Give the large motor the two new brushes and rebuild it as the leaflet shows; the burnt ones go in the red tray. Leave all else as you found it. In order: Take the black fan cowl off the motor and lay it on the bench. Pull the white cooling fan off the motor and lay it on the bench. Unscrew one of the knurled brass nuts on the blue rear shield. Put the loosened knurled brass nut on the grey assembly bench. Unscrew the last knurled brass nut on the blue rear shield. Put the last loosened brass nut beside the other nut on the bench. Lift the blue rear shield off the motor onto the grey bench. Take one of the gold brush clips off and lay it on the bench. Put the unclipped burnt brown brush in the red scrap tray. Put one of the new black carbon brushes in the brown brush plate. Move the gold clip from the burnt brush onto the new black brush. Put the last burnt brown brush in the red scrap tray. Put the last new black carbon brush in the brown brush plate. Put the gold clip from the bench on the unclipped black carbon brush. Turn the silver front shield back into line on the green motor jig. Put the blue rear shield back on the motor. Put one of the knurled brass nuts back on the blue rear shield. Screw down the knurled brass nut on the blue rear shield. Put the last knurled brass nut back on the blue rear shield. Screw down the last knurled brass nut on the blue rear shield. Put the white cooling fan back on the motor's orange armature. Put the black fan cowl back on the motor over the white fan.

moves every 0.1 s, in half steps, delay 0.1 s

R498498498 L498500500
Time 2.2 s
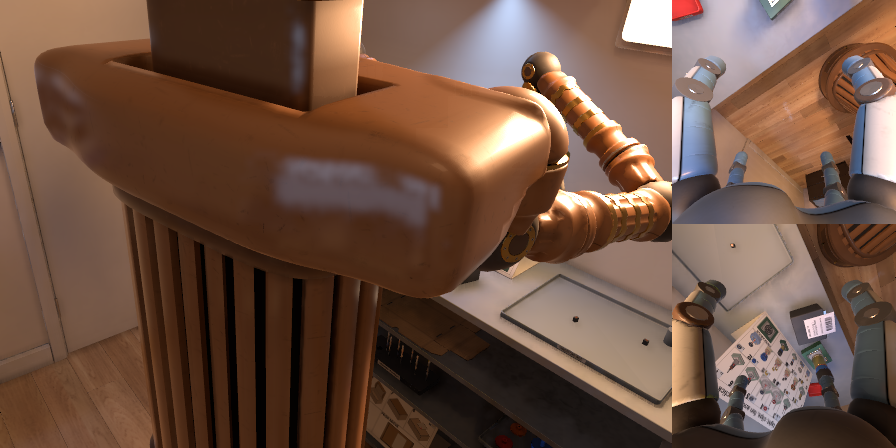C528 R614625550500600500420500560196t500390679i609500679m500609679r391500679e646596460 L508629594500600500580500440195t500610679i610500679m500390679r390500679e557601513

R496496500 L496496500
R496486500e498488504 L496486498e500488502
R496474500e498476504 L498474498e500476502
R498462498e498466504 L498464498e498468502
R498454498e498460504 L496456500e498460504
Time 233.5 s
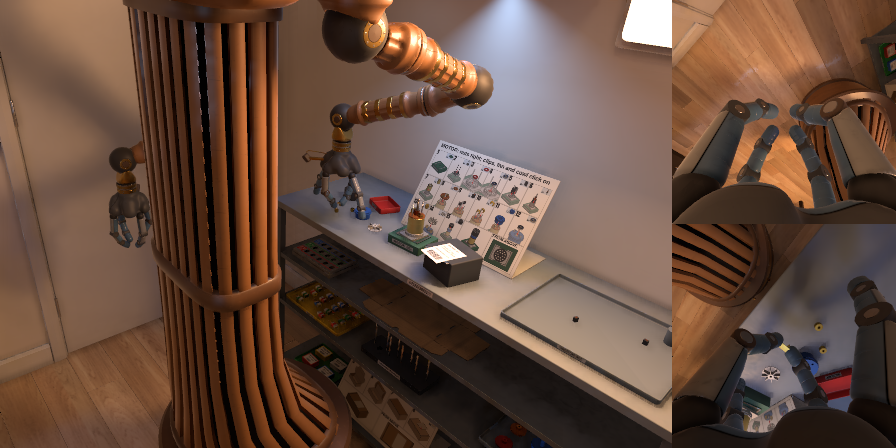C528 R507685642500600498577501564011t500485678i616500677m500516678r384500677e587573586 L340724635500600500563500578030t500525679i524500679m500475679r475500679e426619680

R500552502e484530499
R504532496e495518494
R502514498
Rt500510495m500485492
Rt500504498m500493497
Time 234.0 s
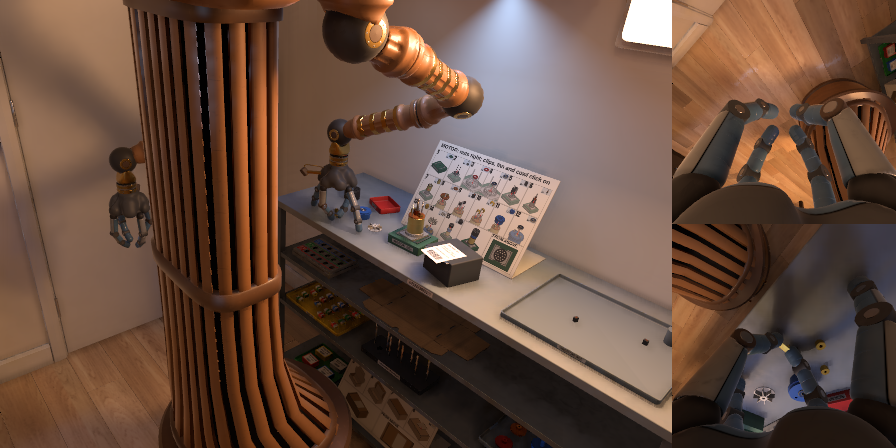C528 R507695643500600499577500564011t500485678i616500677m500516678r384500677e582580587 L340724635500600500563500578030t500525679i524500679m500475679r475500679e426619680

Rt500499500m500501500
hold
Rt500498499m500501499
Rm500502499
Rt500496500m500504500
Rt500492501i515500492m500508501r486500493
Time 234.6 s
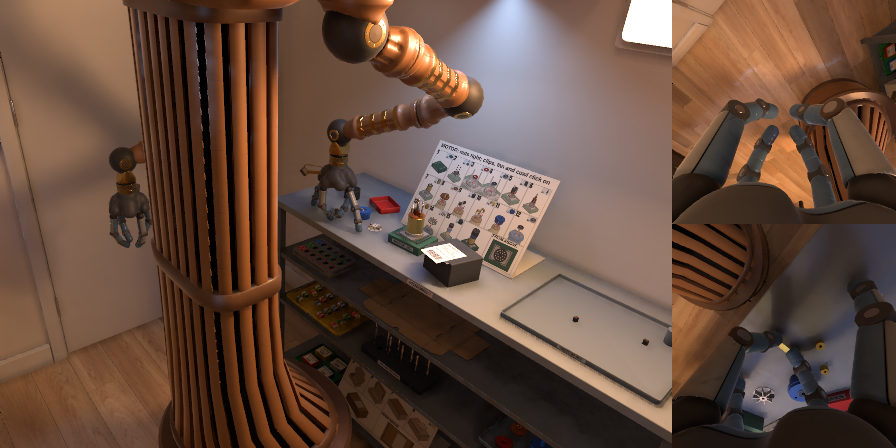C528 R507695643500600500576500564016t500482678i616500677m500518678r384500677e582580587 L340724635500600500563500578030t500525679i524500679m500475679r475500679e426619680

Ri519500489m500506501r479500489
Ri519500489r480500488
Rt500497500i516500489m500502500r486500490
Ri511500491r490500492
Rr493500494
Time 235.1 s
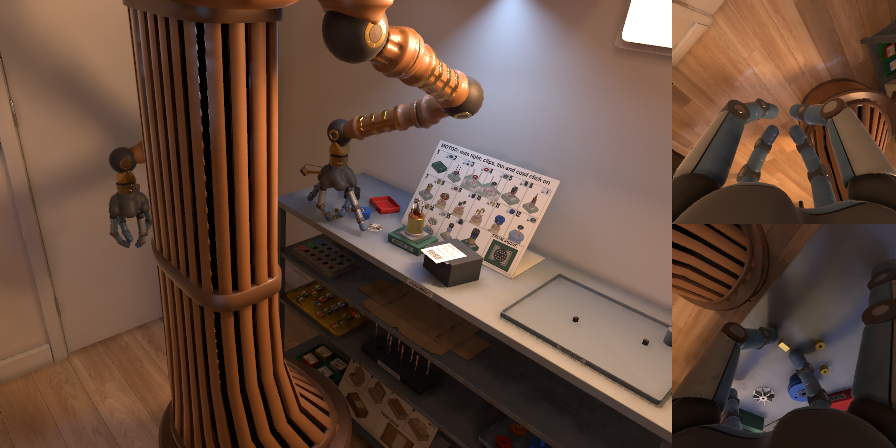C528 R506695643500600500576500564031t500475679i639500664m500525679r362500664e582580587 L340724635500600500563500578030t500525679i524500679m500475679r475500679e426619680

Rt500501500i505500496r496500496
Rt500501500
Rr496500497
R500484496i504500496
R500464496i502500498r497500497
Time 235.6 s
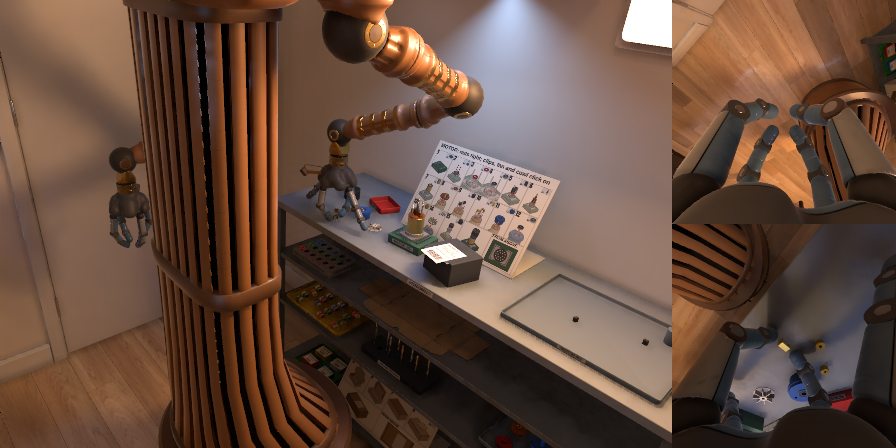C528 R506695643500600500576500564032t500474678i644500660m500526679r357500661e582580587 L340724635500600500563500578030t500525679i524500679m500475679r475500679e426619680

R515442489t500504500m500496500r499500499e527466492
R534426479500502500500e544452480
R551420466500504500500t500504500m500495500e557448463
R564424457500506500500t500502499m500496498e563448449
R570428454498506500500t500500501m500499500e563446441
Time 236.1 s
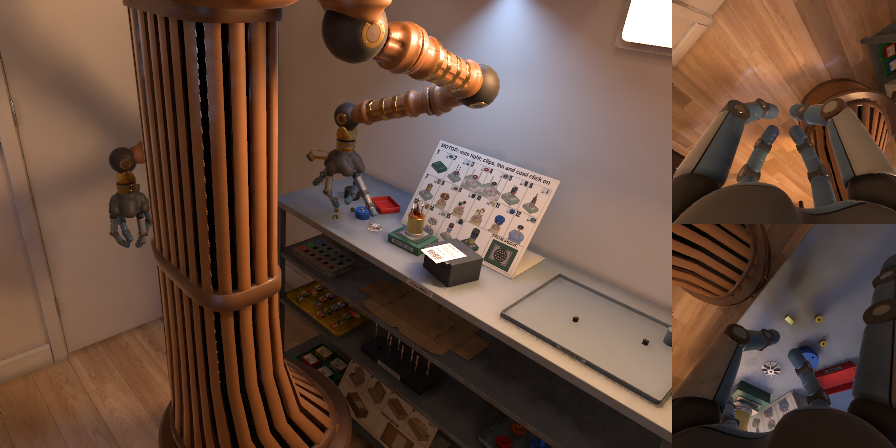C528 R513679639500600500577500563024t500478679i643500660m500522679r354500657e591570582 L340724635500600500563500578030t500525679i524500679m500475679r475500679e426619680

R572428452498506500500t500501499m500498499e560444437
R575434450498506500500t500506497i500500499m500492496r505500504e554444434
R577440448t500500501i503500497m500501500r500499500e553448424
R583450445498504500500t500502499i503500497m500497498r501500501e549446418
R587458443498504500500t500506497i501500500m500492496r507500505
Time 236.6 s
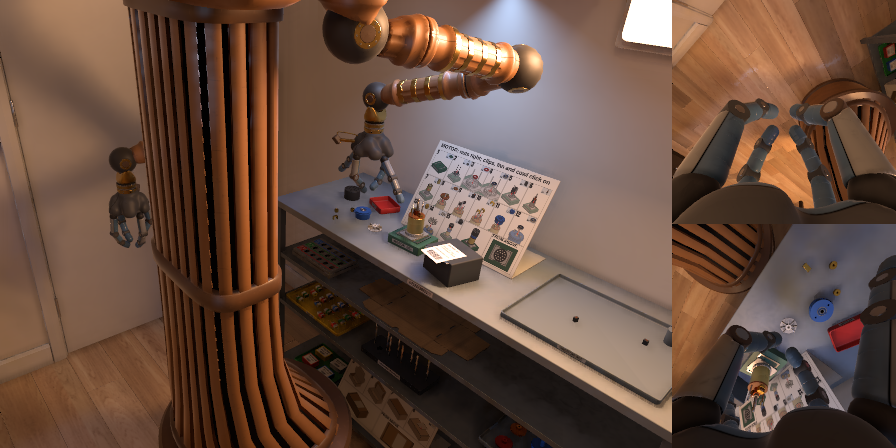C528 R533661626500600501580500560015t500482677i640500663m500516676r356500659e608555562 L340724635500600500563500578030t500525679i524500679m500475679r475500679e426619680

R589470441t500510494i496500503m500486493r508500506
R591480440498502500500t500507496i493500505r508500506e532460404
R589488439t500492504i497500502m500511506r501500501e526458408
R585494443t500491506i509500492m500513508r492500494e520466409
R570498454r491500493e512478427
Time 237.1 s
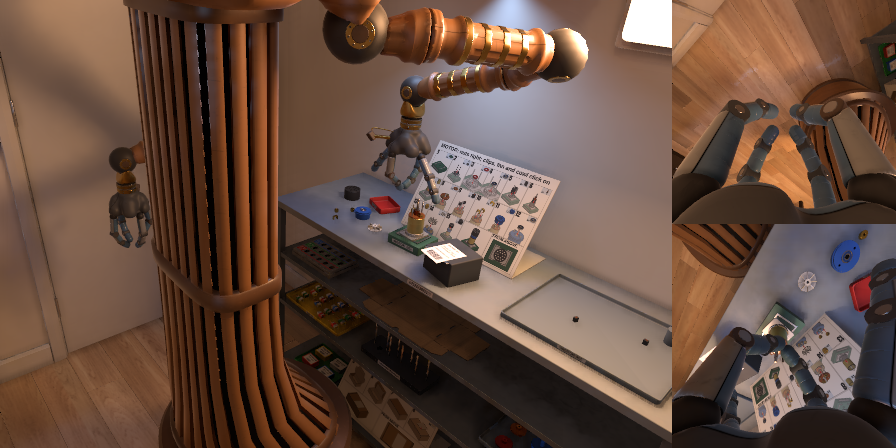C528 R557653610500600500582500558002t500487674i636500666m500509672r364500665e618543535 L340724635500600500563500578030t500525679i524500679m500475679r475500679e426620680

R549498466r493500494e506486450
R528500480e502490478
Re500496496
hold
R498498498
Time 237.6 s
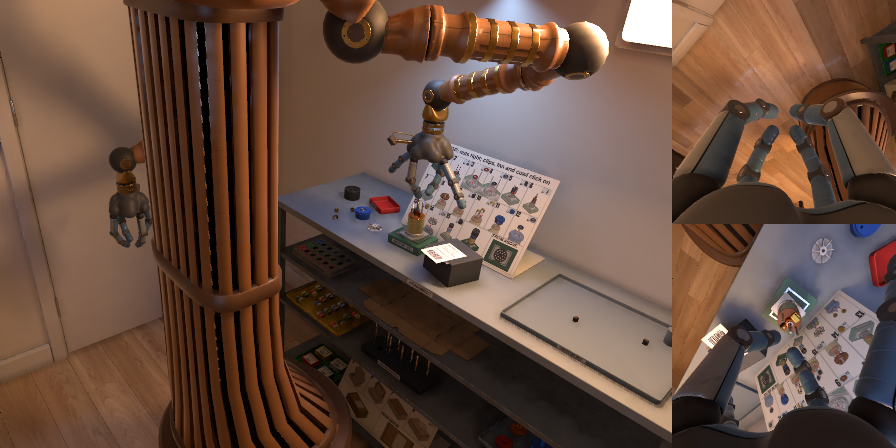C528 R569653603500600500582500558020t500480679i646500657m500519679r354500657e619539523 L340724635500600500563500578030t500525679i524500679m500475679r475500679e426619680

hold
hold
hold
hold
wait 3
R498520498
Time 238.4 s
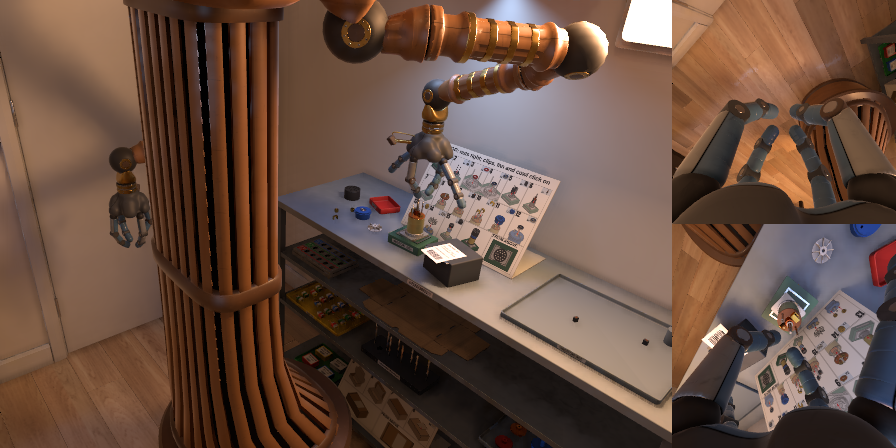C528 R569653603500600500582500558020t500480679i646500657m500519679r354500657e619539523 L340724635500600500563500578030t500525679i524500679m500475679r475500679e426619680

R498542498
R500558498
R500560498e495540512
R500548496e495530512
R498528498e498520504
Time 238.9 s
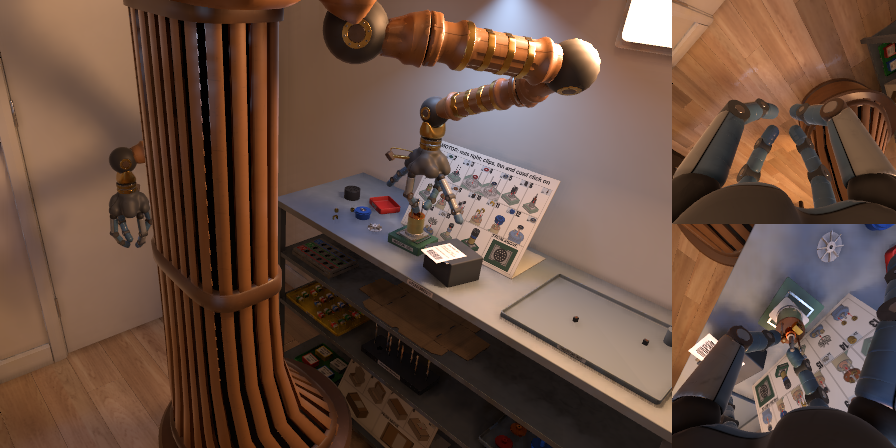C528 R569666603500600499582501558020t500480679i646500657m500519679r354500657e619547525 L340724635500600500563500578030t500525679i524500679m500475679r475500679e426619680

R500512498e498512500
Re500502500
hold
hold
Rt500504500m500497500
Rt500506500m500495500
